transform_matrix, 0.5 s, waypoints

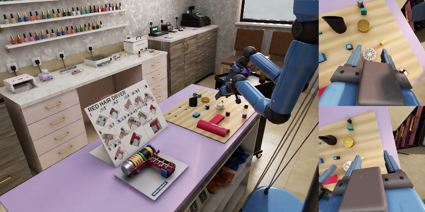R 533 -256 159, 50 -5 -87, -9 -100 0, 68. L 510 -104 95, 58 -40 -71, -57 -82 0, 60. Base. Camera -43 1165 730, 57 -68 -46, -78 -63 -4
right matrix: 0.863 -0.091 0.496 0.533 -0.079 -0.996 -0.045 -0.256 0.498 0.000 -0.867 0.159; gripper: 0.068
left matrix: 0.581 -0.572 0.578 0.510 -0.407 -0.820 -0.402 -0.104 0.704 -0.002 -0.710 0.095; gripper: 0.060
base: 0.000 0.000 0.000

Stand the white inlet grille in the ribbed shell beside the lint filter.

right matrix: 0.864 -0.093 0.496 0.533 -0.082 -0.996 -0.044 -0.256 0.497 -0.003 -0.867 0.158
left matrix: 0.580 -0.573 0.580 0.512 -0.402 -0.820 -0.408 -0.103 0.709 0.004 -0.705 0.041
